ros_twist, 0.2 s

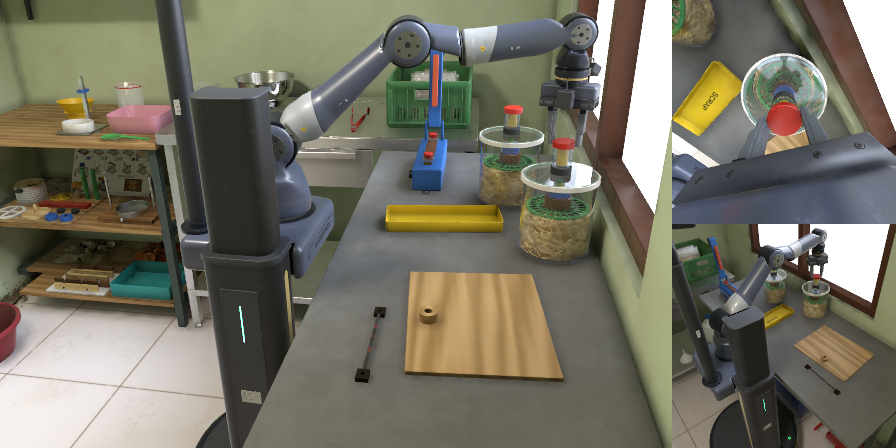R 148 -630 265, 0 0 -100, -32 -95 0, 46. Base. Camera -1236 -492 681, 88 24 -41, 25 -97 -5

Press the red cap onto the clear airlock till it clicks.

twist: {linear: {x: 0.003, y: -0.001, z: -0.028}, angular: {x: 0.00, y: 0.00, z: 0.00}}
gripper: {position: 0.035}
cmd_vel: {linear: {x: 0.000, y: 0.000}, angular: {z: 0.00}}
